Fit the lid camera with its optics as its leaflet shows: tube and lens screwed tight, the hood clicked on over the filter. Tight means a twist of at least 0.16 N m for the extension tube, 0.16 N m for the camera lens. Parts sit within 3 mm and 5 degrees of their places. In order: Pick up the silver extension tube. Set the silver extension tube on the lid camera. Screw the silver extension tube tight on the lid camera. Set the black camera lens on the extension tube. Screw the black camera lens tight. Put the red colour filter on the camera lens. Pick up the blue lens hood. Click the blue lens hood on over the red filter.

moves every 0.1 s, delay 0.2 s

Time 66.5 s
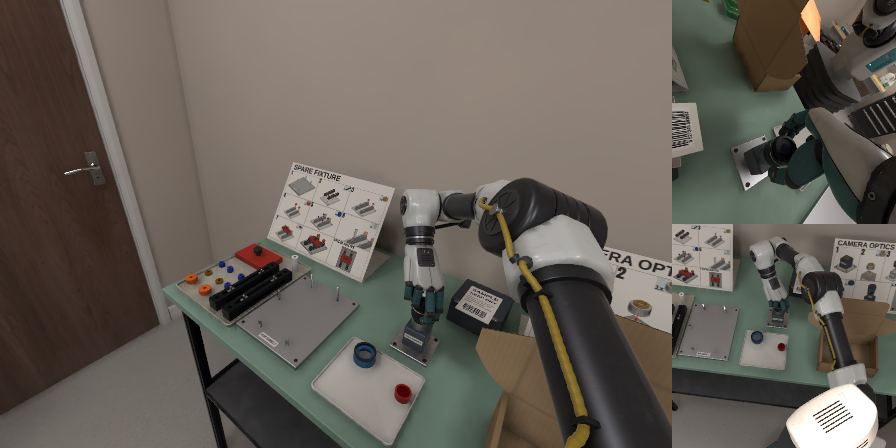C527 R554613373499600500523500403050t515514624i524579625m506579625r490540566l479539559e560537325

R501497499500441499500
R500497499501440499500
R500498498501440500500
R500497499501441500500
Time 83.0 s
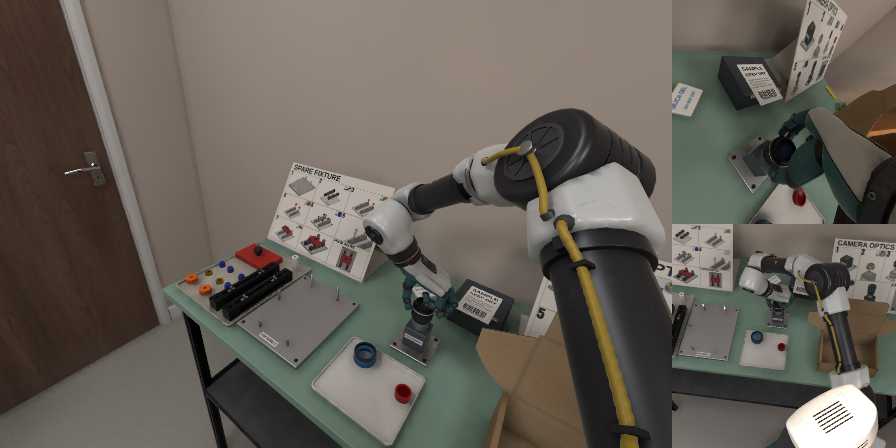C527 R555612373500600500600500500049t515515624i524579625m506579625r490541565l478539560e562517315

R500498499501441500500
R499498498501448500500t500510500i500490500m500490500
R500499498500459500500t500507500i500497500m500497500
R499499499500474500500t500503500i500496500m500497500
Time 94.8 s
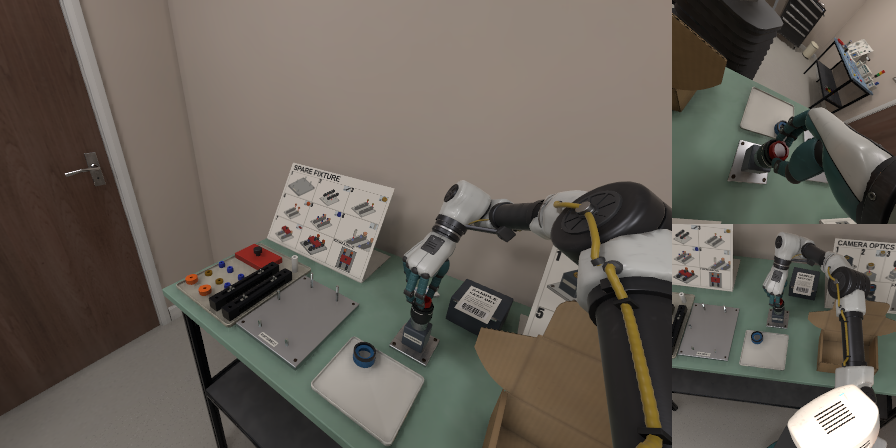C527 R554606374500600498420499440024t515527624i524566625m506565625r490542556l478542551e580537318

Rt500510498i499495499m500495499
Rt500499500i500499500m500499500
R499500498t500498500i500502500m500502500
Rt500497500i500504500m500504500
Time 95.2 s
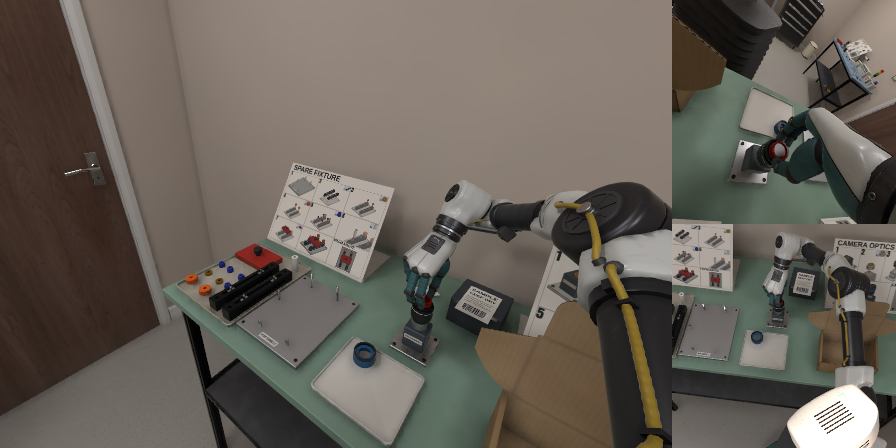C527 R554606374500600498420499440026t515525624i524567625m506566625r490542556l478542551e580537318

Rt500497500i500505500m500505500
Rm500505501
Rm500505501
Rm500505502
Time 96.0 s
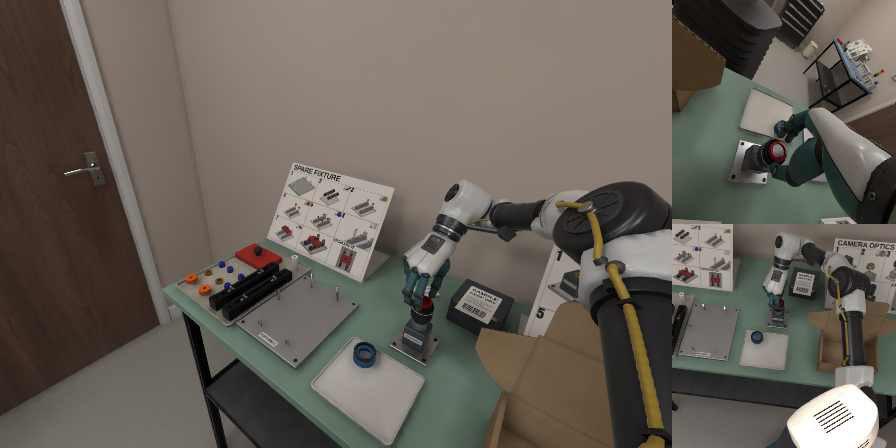C527 R554604374500600498420499440052t515514624i524580626m506583626r490540559l478540553e580536317

R460471495512499500500m500497500r500500502l500500502
R452490492514499501500r500500502
R455515488510500501500r500500502l501500502
R463533485504501502500r500500502
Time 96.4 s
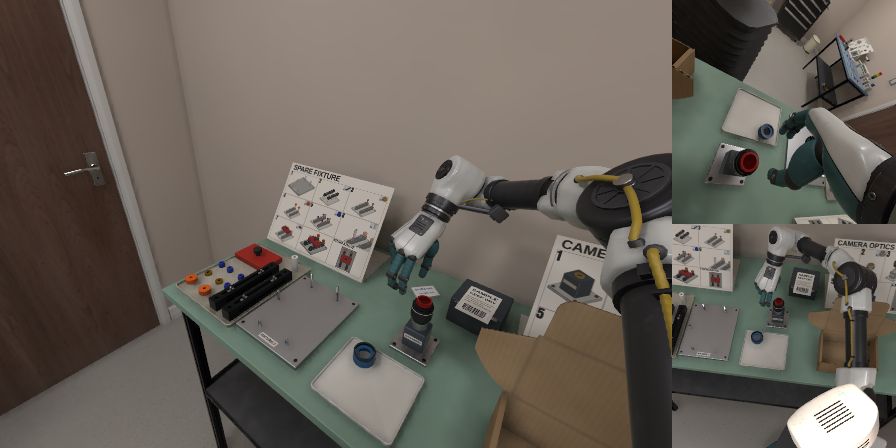C527 R541594373500599512420508440057t515511624i524582626m506583625r490541563l478540556e581527313

R471545482497502501500r500500502l500500502
R475549480491502501500l500500502
R480544480489502500500r500500501
R485535483490502500500
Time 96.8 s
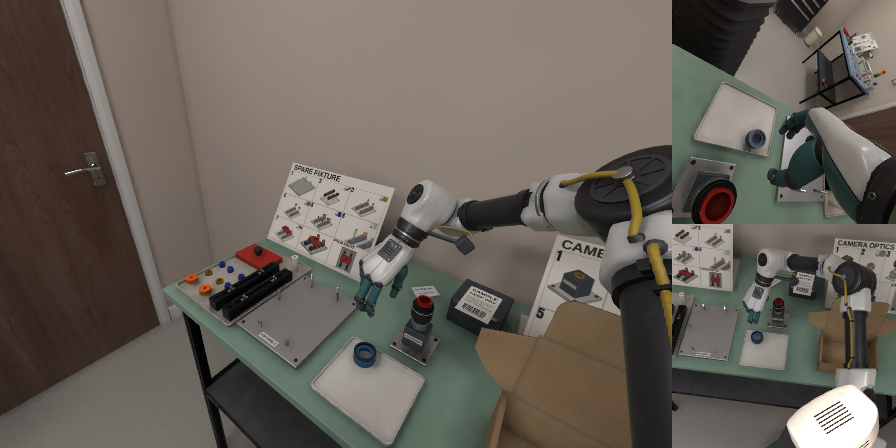C527 R528610367500599511419506441057t515510624i524582626m506583625r490541565l478539559e577528315

R491521488493502500500
R496508493
hold
hold
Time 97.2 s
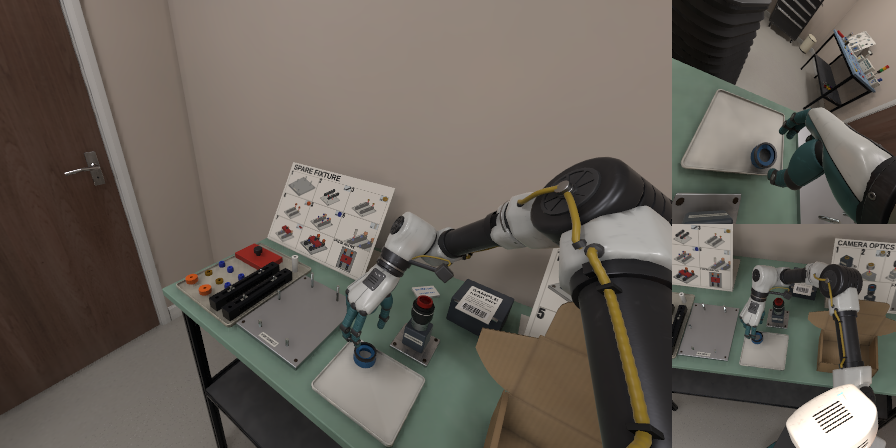C527 R524621362500600500418500443057t515510624i524582626m506583625r490541566l478539559e573532319

hold
R499508499
R499519499
R499527499
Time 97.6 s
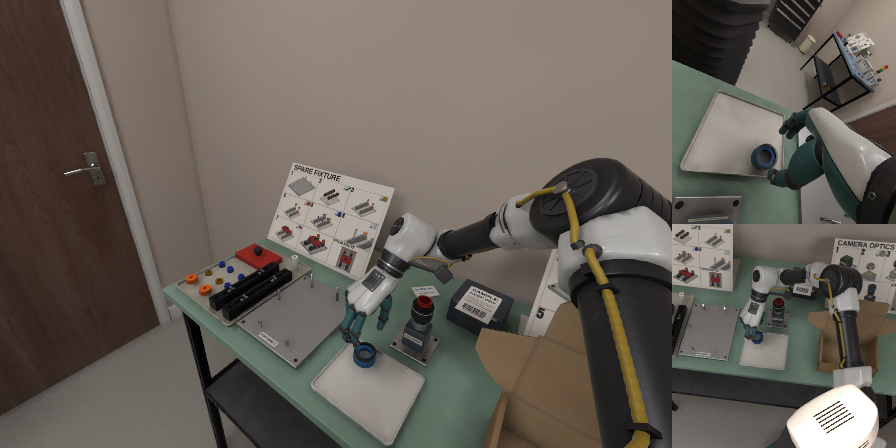C527 R523621362500600500418500443057t515510624i524582626m506583625r490541566l478539559e572532320

R499528499
R500524499
R500517499
R500507499
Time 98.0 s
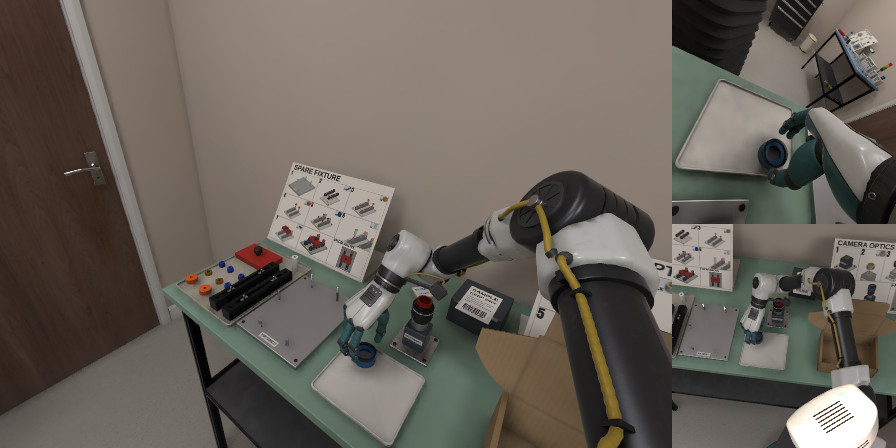C527 R523633362500600500418500443057t515510624i524582626m506583625r490541566l478539559e569537323

hold
hold
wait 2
Rt500512500i500488500m500488500
hold
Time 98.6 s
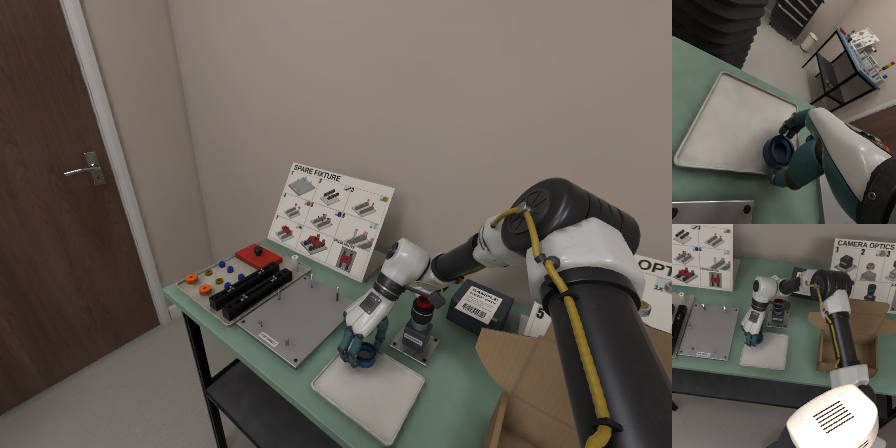C527 R523635362500600500418500443057t515510624i524582626m506583625r490541566l478539559e568538323

Rt500501500i500499500m500499500
Rt501512498i499496499m500497499r500500499l501500499
Rt503529493i498488497m499489496r500500497l501500497
Rt504541486i498479495m499481493
R500496498i498479494m499481493r500500497l501500497
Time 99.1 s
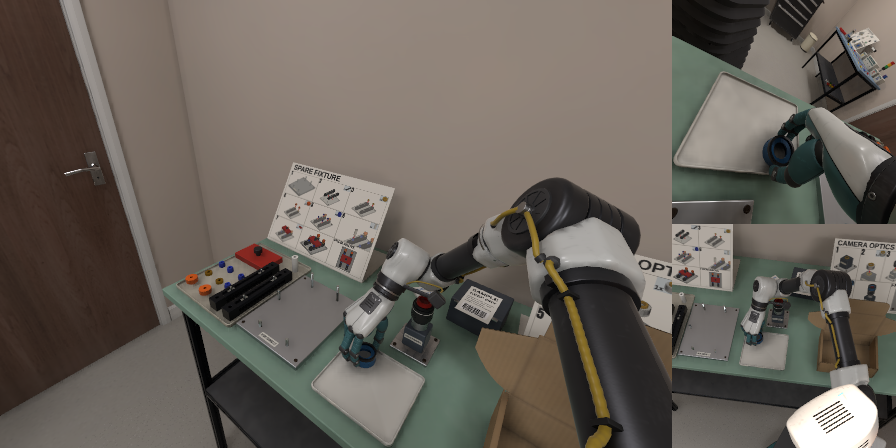C527 R523635362500600500418500443043t515518624i524576626m506576625r490541565l479539559e568538323

R500491498t504540485i497476494m500479493r500500497
R499484498l500500498
R499478499t504537487i498478495m500481494r500500497l500500498
R500479499t504534489i498480496m500483495l500501498
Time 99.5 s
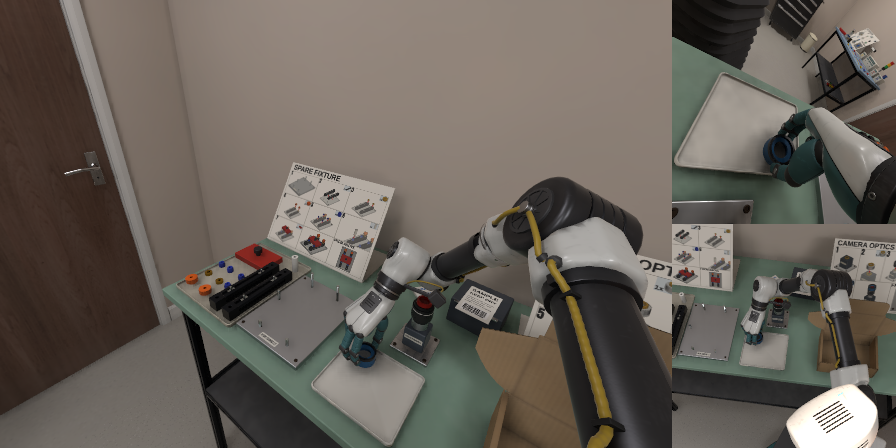C527 R524633362500600500418500443040t514520624i524575625m506574625r490540561l479539555e569537323

Rt503531491i498483497m500485496r500501497l500501498
R500496498t503527493i498485497m499487497l500501498
Rt503524494i498486497m499488497r500501498
Rt502522495i498487497m500489497r500501498l500501499
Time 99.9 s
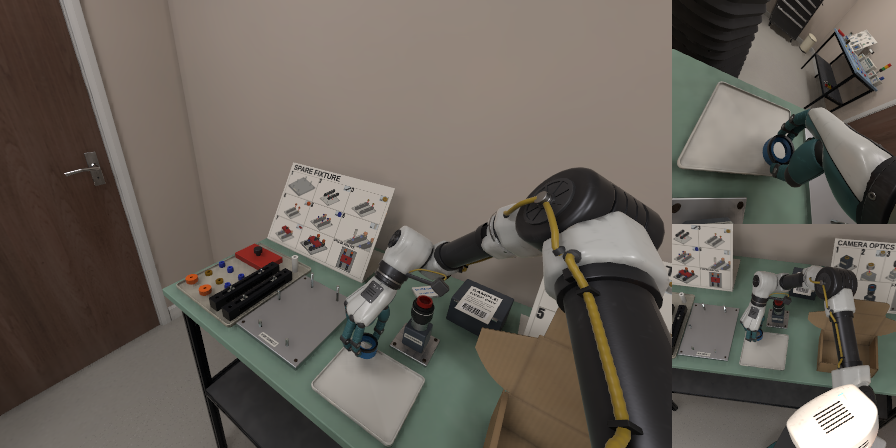C527 R524628362500600500418500443041t514519624i524575626m507575625r490541558l478540553e571535321

R500496499t502520495i499488497m500490497l500501499
R503488500t502521495r500501499
R506476503t502525494i499486497m500488496r500501499
R511461506t503531491i498483496m500486495
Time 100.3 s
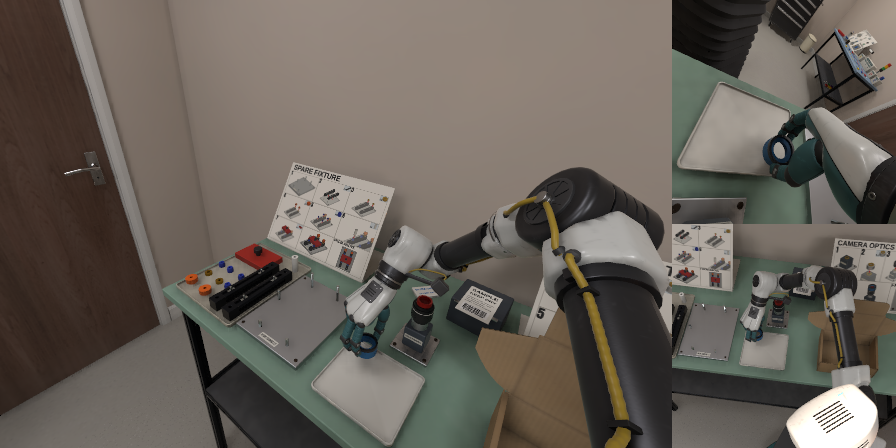C527 R524627362500600500418500443041t515519624i524575625m506574625r490542556l478542551e571534321

R515450508499499500500t503533490i498482496m500485495
R519446508t503534490
R522446509
R527449510t504533490
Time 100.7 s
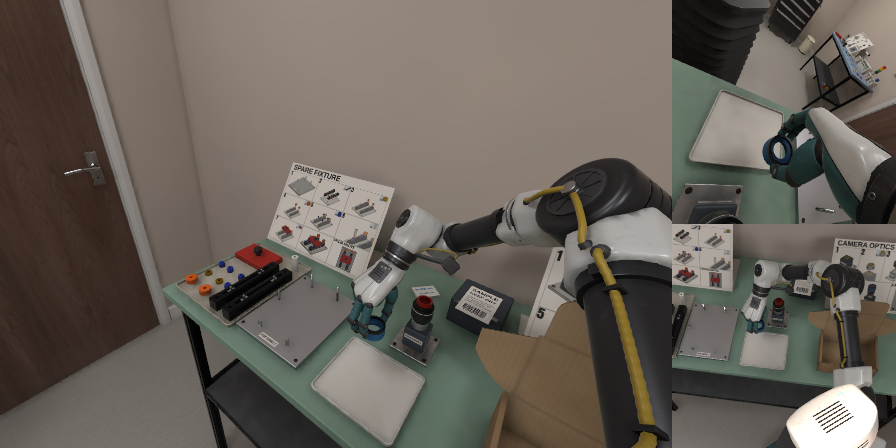C527 R528612365500600500418499442041t514519624i525575625m506574625r490543556l478542551e575530317

R532453510t504532491i497484497
R539460510t504530491m499487496
R543467510500501499500t503530492
R538475508t503529492i498485496
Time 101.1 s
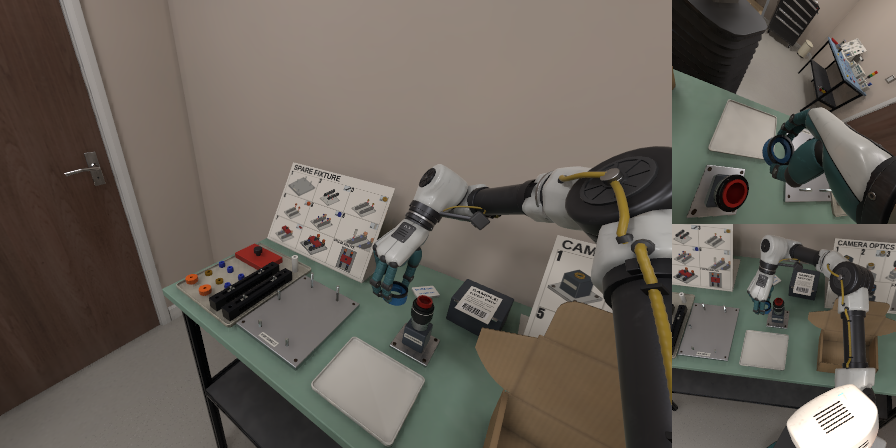C527 R540593370499600499418499442041t514519624i524575625m506574625r490543556l478542551e579528314

R529481505t502528492
R515490501
R505495499
Rt502530492i499484497
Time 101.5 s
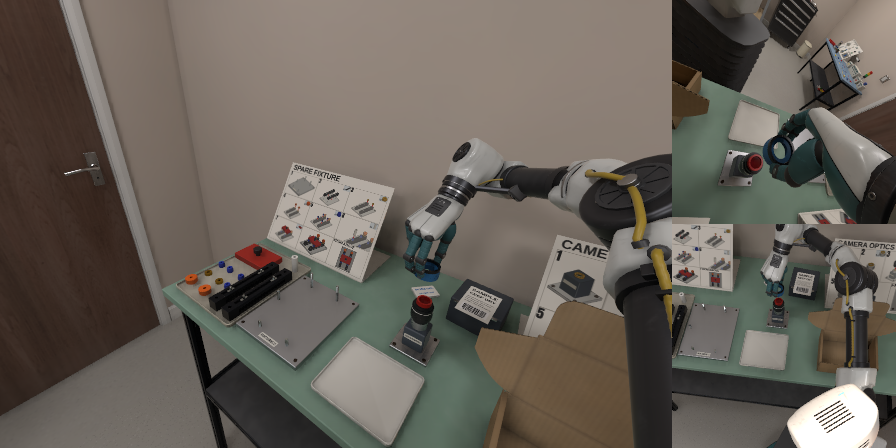C527 R554584373500600499418499443041t515519624i523575625m505574625r490543556l478542551e581529313

hold
hold
R499513499501500499500
R499527499502500499500
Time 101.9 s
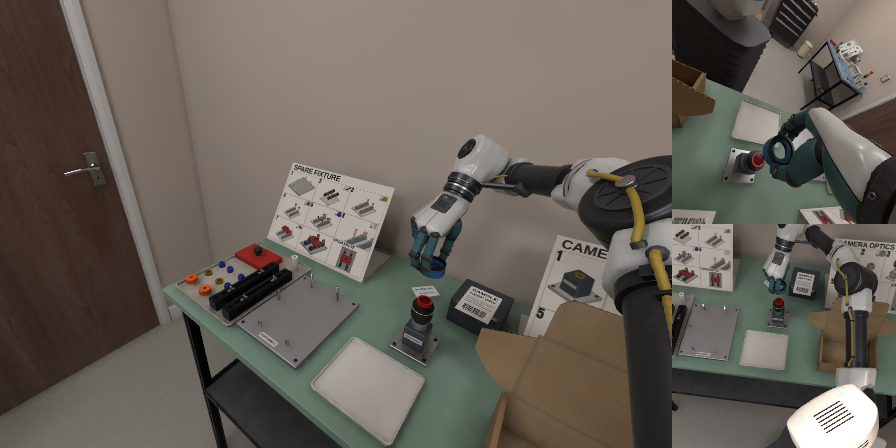C527 R554583373500600499418500443041t514519624i524575625m505574625r490543556l478542551e581529314

R499540499t503529492
R499541499
R499534498
R499520498501501500500
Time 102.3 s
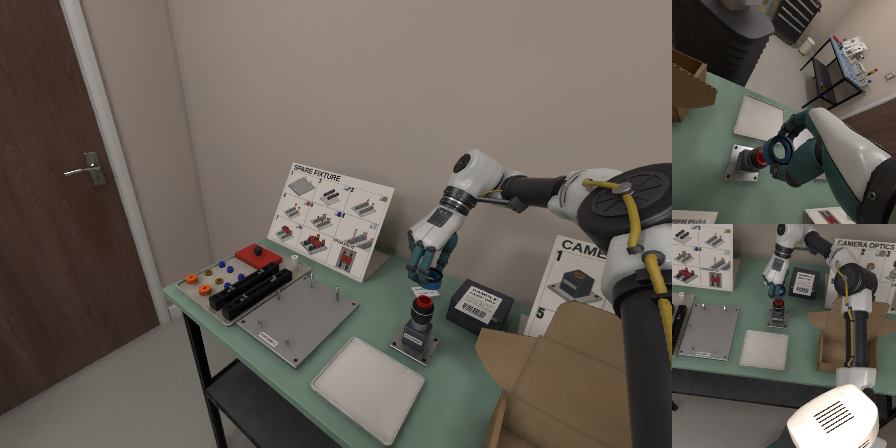C527 R554595374501600501418501443041t514519624i524575625m506574625r490543556l478542551e582534315

R499510498501505500500
R500505498501509500500t503528493i498485497m501488497
R500501498500511500500
R499499498500511500500
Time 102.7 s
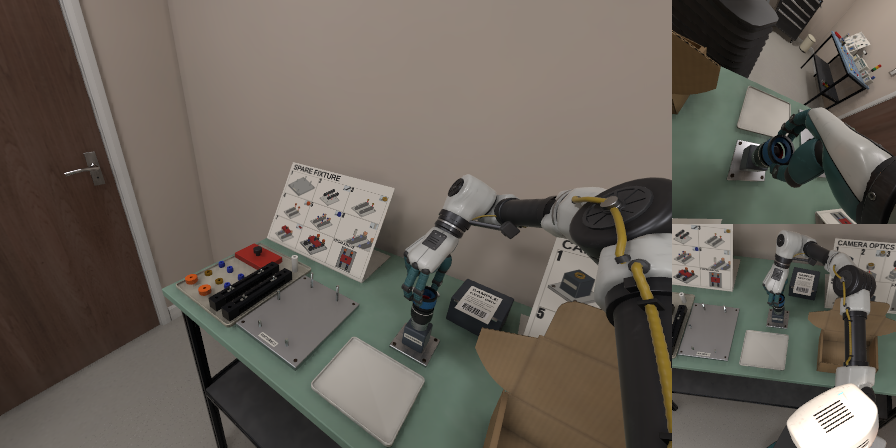C527 R554604374501600501416502446041t514519624i524575625m506574625r490543556l478542551e584536314

R499499498500512500500
R499499497500512500500t503527493
R501499497501512500500
R501498498501512500500
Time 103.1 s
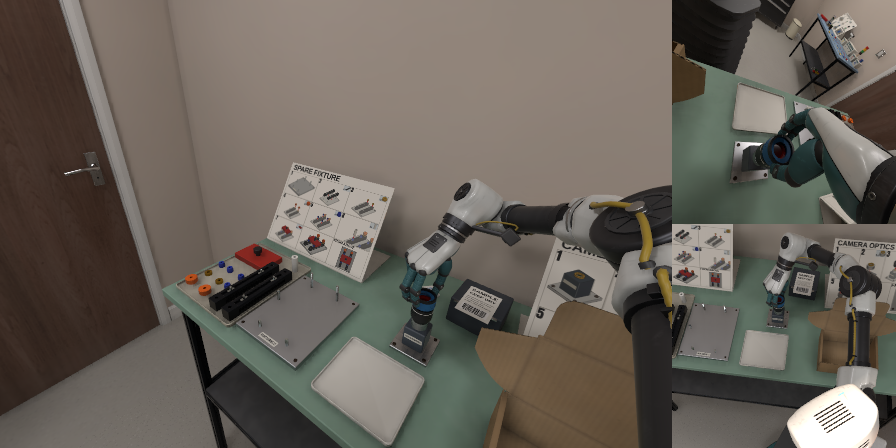C527 R554605374501600501408502461041t514519624i524575625m507574625r490543556l478542551e589537312

R501499499500512501500
R500499500500511501500
R499500499500511500500
R499499498500511500500
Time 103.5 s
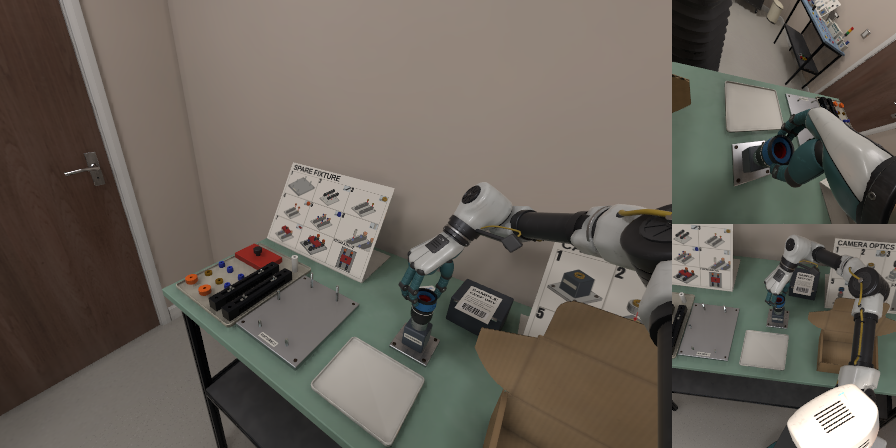C527 R554605374501600501403501476041t514519624i524575625m507575625r490543556l478542551e594539308

R499499498500507500500
R499499498500503500500
hold
hold
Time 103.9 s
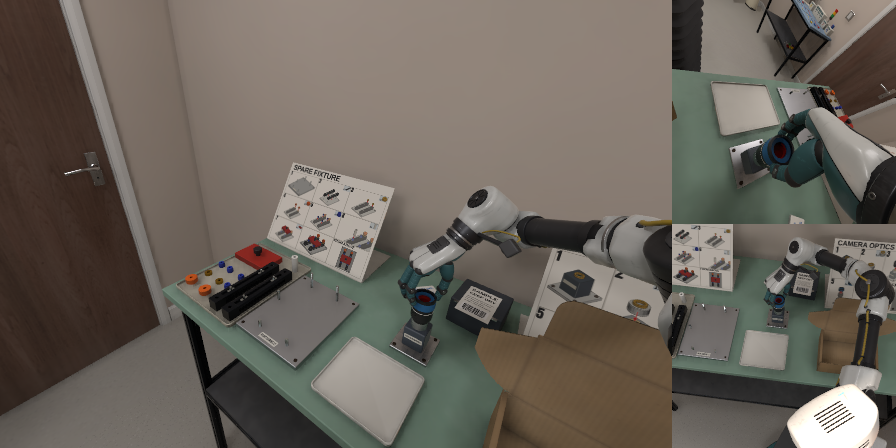C527 R554606374501600500401501488041t514519624i524575625m507574625r490543556l478542551e596540306

R500502498
R500504498
R500507498
R500509499
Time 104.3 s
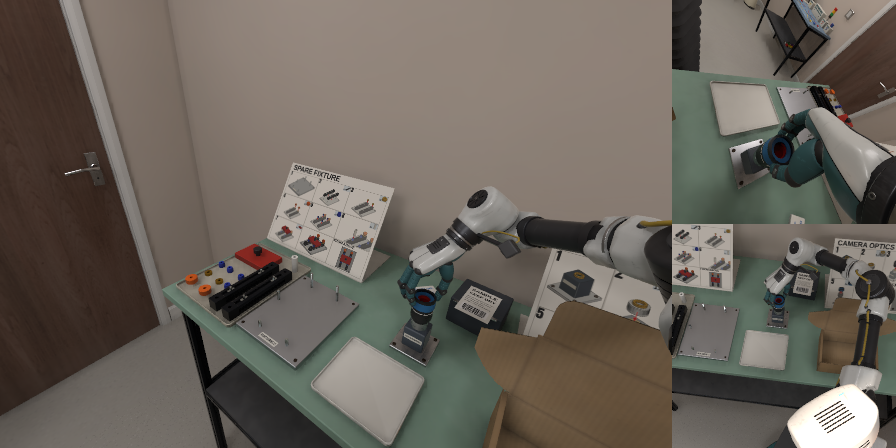C527 R554606374501600501401501488041t514519624i524575625m507574625r490543556l478542551e597540306

R500511499t503529492
R500512499t503530492m499487496
R500512499t503532491i498484497m499486496
R500512499t504534490m499485496
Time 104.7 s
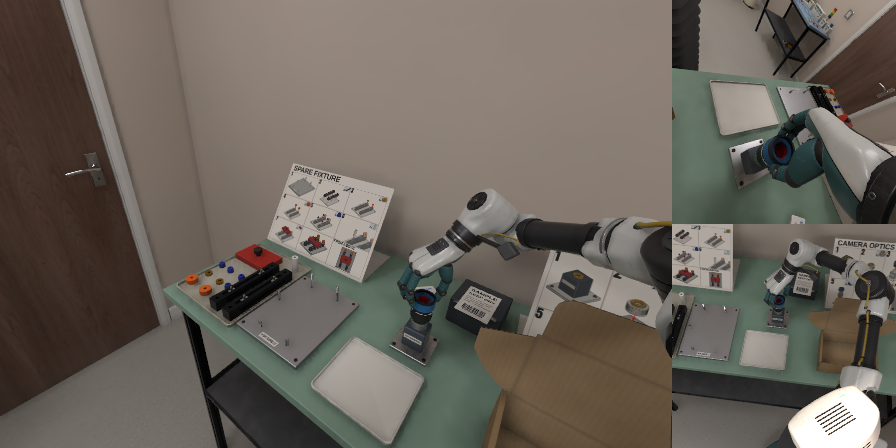C527 R554607375501600501401501488041t514518624i524574625m507574624r490543556l478542551e596541308

R500512499t504535490i498483497
R500511499
R500507499
R500501499t504534490i498484496m500486496
R500497499
R500495499500500499500t504532491i498485496m500487496
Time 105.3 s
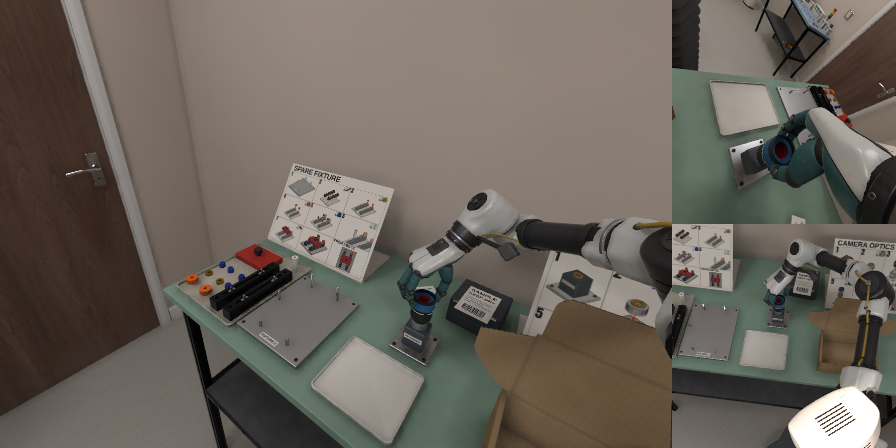C527 R554606374501600501401501488041t514518624i524574625m506573624r490543556l478542551e596541307

R500494499
Rt503530492i498485497
hold
hold
R499496498t501515497i499492499m500493498
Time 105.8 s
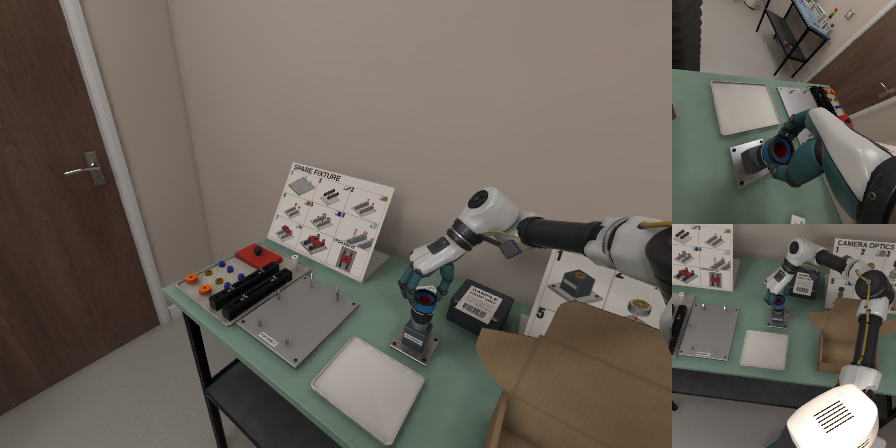C527 R554606374501600500401501488041t514519624i524575625m506574625r490543556l478542551e597540306

R499497498t500499500i500499500m500499500
Rt500498500i500502500m500502500
R500494499i500501500m500501500
R500485499t500499500i500502500m500502500
R499474497t500495500i500504500m500504500r500500501
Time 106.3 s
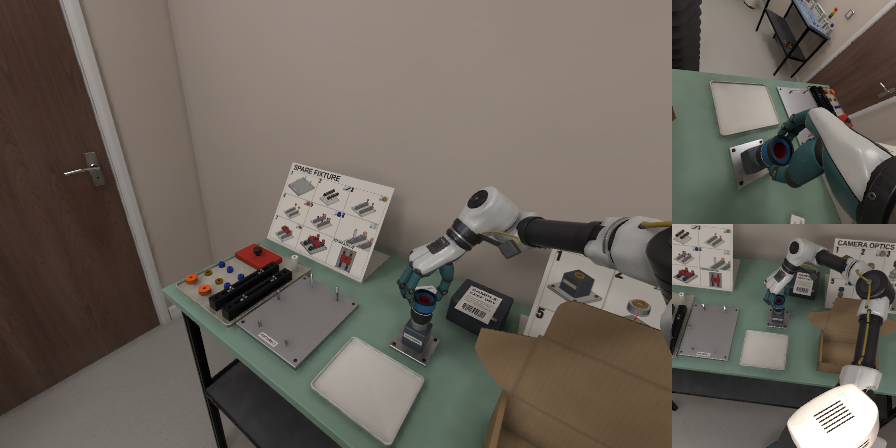C527 R554605374501600501401501488046t514516624i524577626m506576625r490543556l478542551e597540306

R498461489498497500500t501490500i500512500m500511500r500497503l500499501
R497453478496494500500t501492500i500508500m500508500r500498506l501498505
R497461464494490500500m500505500r500499504l500499504
R496475454492486500500t500499500r500500506l500499503
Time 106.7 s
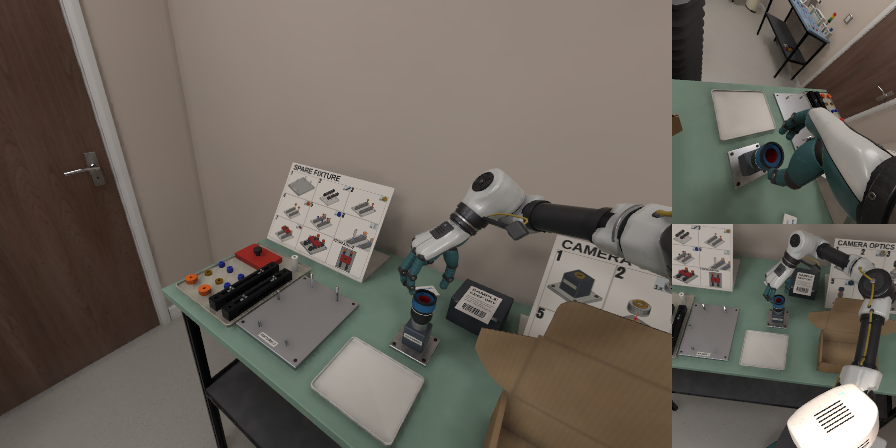C527 R554592370501600499401501485063t515508625i524587626m506585625r490540559l478540553e597536304

R497489456492486500500l501499504
R497496466493489500500r500500504l501499504
R498500481
R499500492498498500500
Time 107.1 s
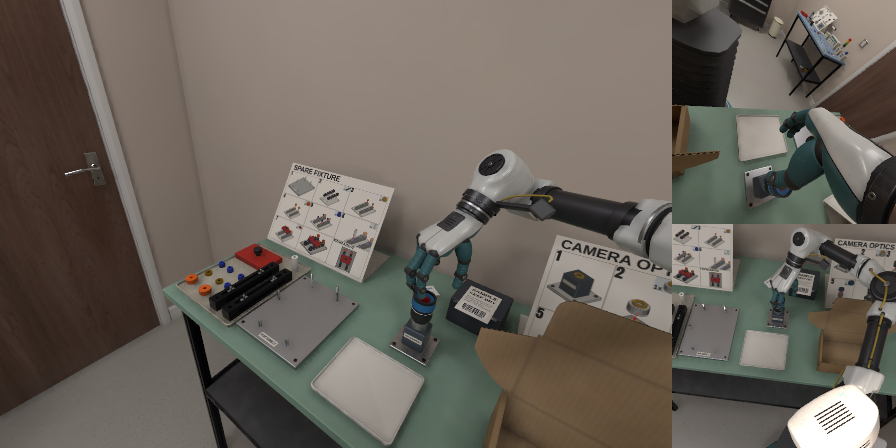C527 R552586355502599490405499468064t515507625i524587626m506586625r490540565l479539558e602539299

Rl500500501
hold
hold
hold
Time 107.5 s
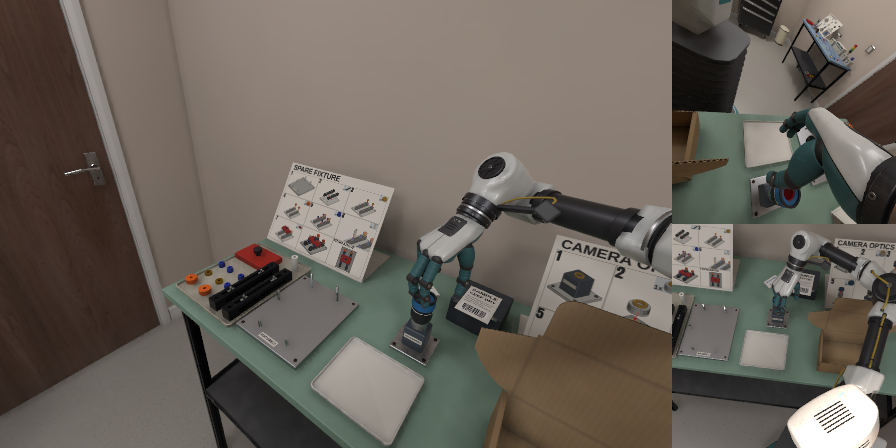C527 R552586353502599488406498466064t515507625i524587626m506586625r490540566l479539560e603540299

hold
hold
hold
hold
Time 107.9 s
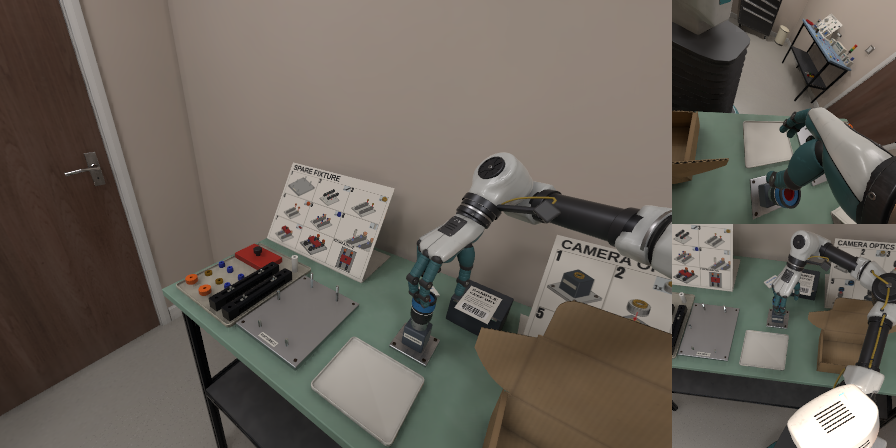C527 R552586353502599488406498466064t515507625i524587626m506586625r490540566l479539560e603540299

hold
hold
hold
hold
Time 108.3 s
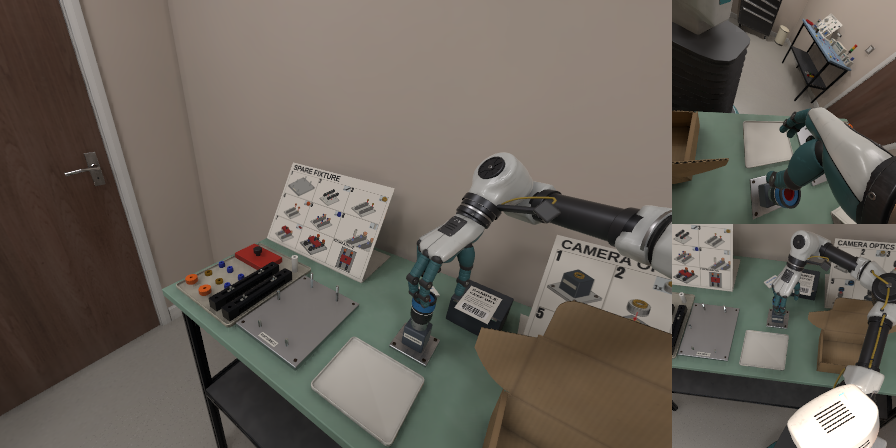C527 R552586353502599488406498466064t515507625i524587626m506586625r490540566l479539560e603540299

done
